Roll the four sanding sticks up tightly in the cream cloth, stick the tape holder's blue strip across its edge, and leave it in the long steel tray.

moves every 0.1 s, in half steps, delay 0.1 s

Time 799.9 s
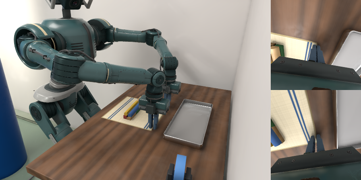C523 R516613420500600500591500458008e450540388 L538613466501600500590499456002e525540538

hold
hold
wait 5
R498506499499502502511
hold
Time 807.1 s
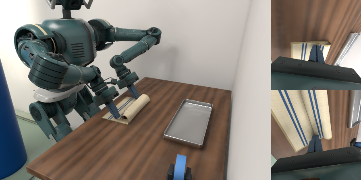C523 R480611436550583476575445464001e439540379 L502611484550583476575445464002e525539546

hold
hold
hold
hold
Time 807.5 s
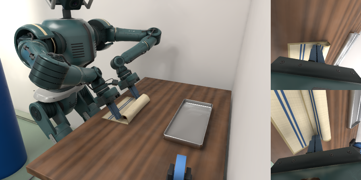C523 R481611436550583476575444465001e439540380 L503612484550583476575444464002e525539547

hold
R500498500
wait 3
R498500499500500500511 L500500500500500500511
hold
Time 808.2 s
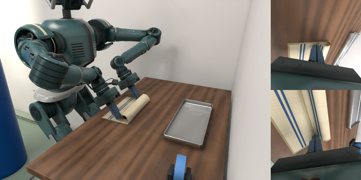C523 R481611436550583476575444465001e439540380 L503611484550583476575444464002e525539547

R500500500
hold
hold
hold
R496496502505500507500 L497496503505500507500
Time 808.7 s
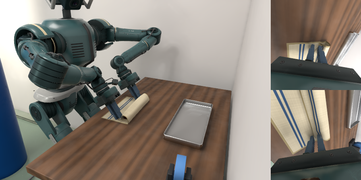C523 R481611436551583476575444465011e439539380 L503611484551583475574444464012e525539547

R490482505511500520500 L490482505511500520500
R482468508515500532511e485452490 L484470510515500532511e498480514
R472466510517500536500 L477466514517500536500
R463472515517500536500 L468472522515502537500e496456529
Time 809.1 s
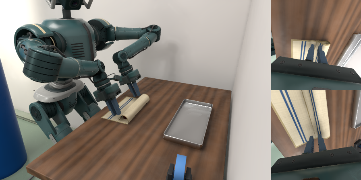C523 R478606437536592482583460461020e437534378 L500607485537592483582460460018e525535550

R447480518517500536500 L459480528517500536500e497462521
R439486518517500536500 L454486532518500534500
R439488518518500534500 L453488533517500536500
R452490516515500529500 L462490528513500527500
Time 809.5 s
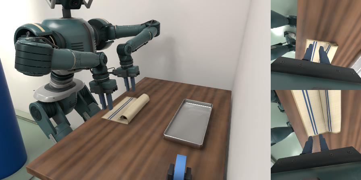C523 R466602440511599494590488457023e433529376 L492602491511599495589487456024e525529555

R471494509508500518500 L477494517508500518500
R487498502 L492498506
hold
hold
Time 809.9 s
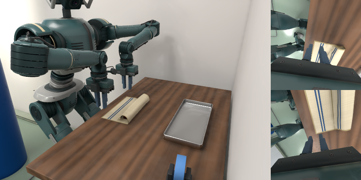C523 R461601442500600500590500457023e430529375 L487601494500600499590500456024e524529558

hold
R503528505 L495528493
R505554510 L491552486500498500500
R505556507500498500500 L491556486
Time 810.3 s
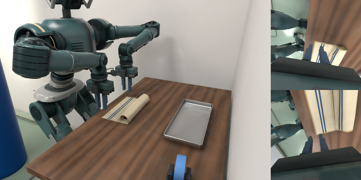C523 R461605443500600500590500457023e431530375 L486605494500600500590500456024e524531557

R505544504 L494544489500498500500
R500530503 L497530495
R500520500500500500500 L498520499
R500510500 L500510500
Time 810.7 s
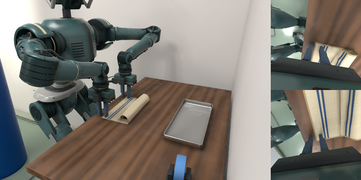C523 R462613444500600500591500458023e434537377 L485613492500600500590500457023e525537552

hold
hold
R501506498
R504506498502500501496 L503506500502500501495
R505504497 L504506498
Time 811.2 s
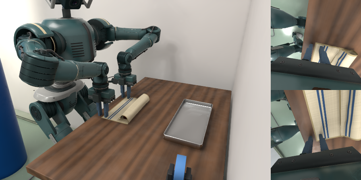C523 R462613444501600500591499458022e434537377 L485613492501600500590499457023e525537552

R505504497500500503493 L504506498500500503493
R505504497 L504506498
R504504498500500500495 L504506498502500501494
R505504497e503496503
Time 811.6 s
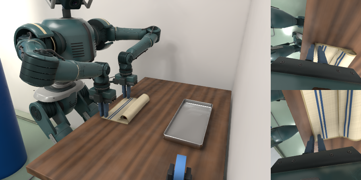C523 R463613443500600500591500458009e434537377 L487613491501600499590499457009e525537552

L502506501502500501504
R503504497502500501495 L502506501500500503495
hold
L503506500
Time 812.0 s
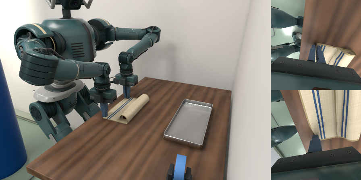C523 R464613443500600500591500458000e434536377 L487613491500600500590500457002e525537552

hold
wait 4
R501506498499500502512
hold
hold
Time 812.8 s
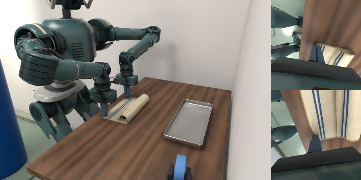C523 R464613443500600500591500458000e434536377 L487613491500600500590500457002e525537552

hold
R498500499
R497490500
R496472499500500500511
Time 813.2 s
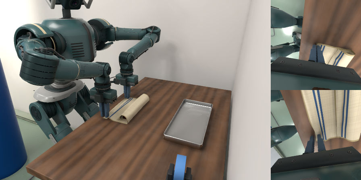C523 R463613443500600500591500458012e435536377 L487613491500600500590500457002e525537552

R490448494
R487440491
R488456492
R494476495
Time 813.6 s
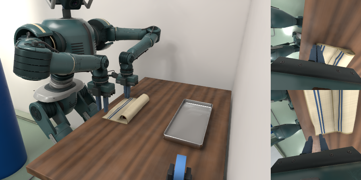C523 R462604442500600500591500458023e431531375 L487613491500600500590500457002e525537552

hold
hold
R500500500
hold
R503512505
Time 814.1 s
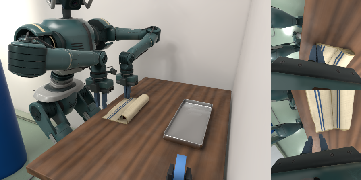C523 R461601441500600500591500458023e429529375 L487613491500600500590500457002e525537552

R505538515500502500500
R507554522e534526513
R507550519e532526518
R505538512e519520509
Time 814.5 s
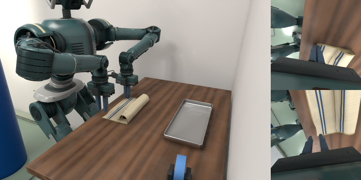C523 R461607444500600500590500457023e434533377 L487613491500600500590500457002e525537552

R502528504
R502518501
hold
hold
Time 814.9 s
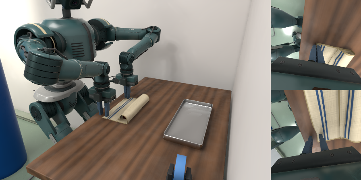C523 R462613446500600500590500457023e437536378 L487613491500600500590500457002e525537552

R500506500
R501504498502500501495
R504504498
R504504498500500500494
R505504497
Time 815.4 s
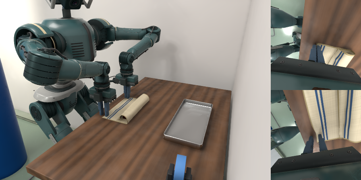C523 R463613445500600500590500457018e436536378 L487613491500600500590500457002e525537552

R504504498502500501496
R505504497
R503504497
hold
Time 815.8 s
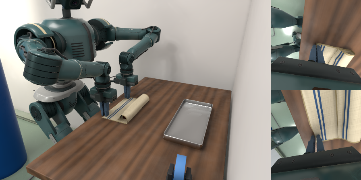C523 R464613445500600500590500457007e436536378 L487613491500600500590500457002e525537552

hold
R501504498499500502495
hold
R501506498
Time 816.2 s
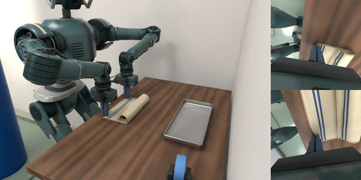C523 R464613445500600500590500457000e436536378 L487613491500600500590500457002e525537552

hold
hold
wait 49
R501504498500502500512
hold
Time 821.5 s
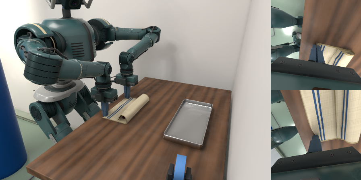C523 R464613445500600500590500457000e437536378 L487613491500600500590500457002e525537552

R501506498500500500500
hold
hold
hold
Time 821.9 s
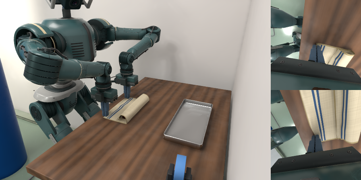C523 R464613445500600500590500457006e437536378 L487613491500600500590500457002e525537552

R497504500
hold
R497500500
R496490502
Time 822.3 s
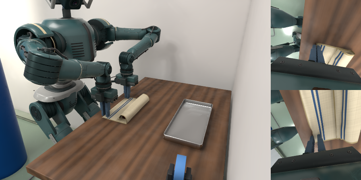C523 R464613445500600500590500457012e437536378 L487613491500600500590500457002e525537552

R493472499500500500511
R490448494
R488442490
R491456492
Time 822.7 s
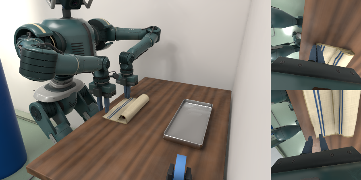C523 R462605444500600500590500457023e434533377 L487613491500600500590500457002e525537552

R494476495
R498490499
hold
hold
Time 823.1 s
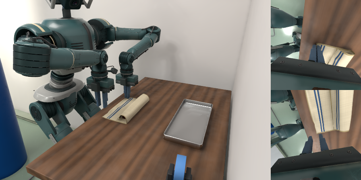C523 R461600443500600500590500457023e432529376 L487613491500600500590500457002e525537552

R500502500
hold
hold
hold
R501502498
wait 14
R506528502e509510502
R510554504e518524507 Le498498496
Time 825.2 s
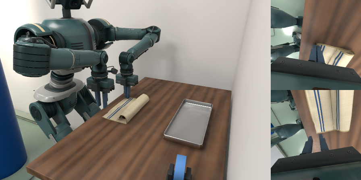C523 R461601443500600500590500457023e432529376 L487613491500600500590500457002e525537552

R510556504
R507544504
R504530501
R503520500
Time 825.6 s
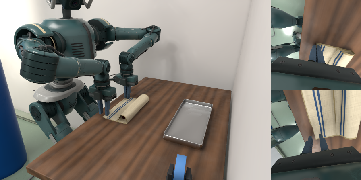C523 R463611444500600500590500457023e435535377 L487613491500600500590500457002e525536552

hold
hold
R501508498
R503506497500500500495
R505506497
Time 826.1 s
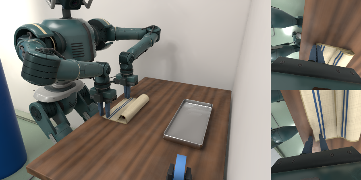C523 R463613444500600500590500457023e435536377 L487613491500600500590500457002e525536552

R505506497502500501491
R503506497
R503506497500500503495
hold
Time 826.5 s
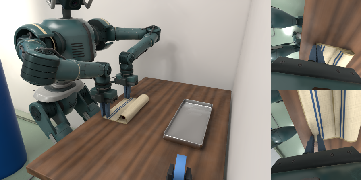C523 R464613443501600500590499457012e435536377 L487613491500600500590500457002e525536552

R501506498502500501495
R501506498500500500500
hold
R501506498
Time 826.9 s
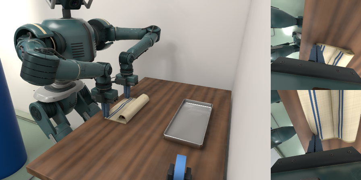C523 R465613443501600500590500457002e435536377 L487613491500600500590500457002e525536552

hold
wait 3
R503490497 L503490500
R507472495500500503500 L507470498
R518450492503500508500 L518446492505500507500
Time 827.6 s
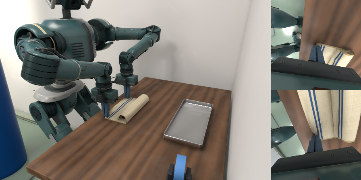C523 R465612443500600500590500457002e435536377 L487613491500600500590500457002e525536552

R530438487508500515500 L530436487508500515500
R541440480510500522500 L544438480510500522500
R551450475512500526500 L552448477512500526500
R559464472513500527500 L559464472513500527500
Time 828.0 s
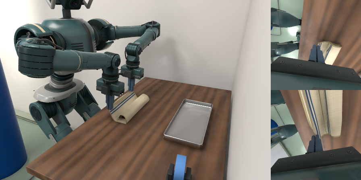C523 R471600440490599504590511457002e434530377 L494600488490599505590511458002e525530554

R562480472515500529500e533500520 L564480469513500527500
R558500473516500530500 L560498470513500530500
R548514478515500532500 L551516475514500533500e502528446
R537528482515500532500 L541530480515500534500e500532439
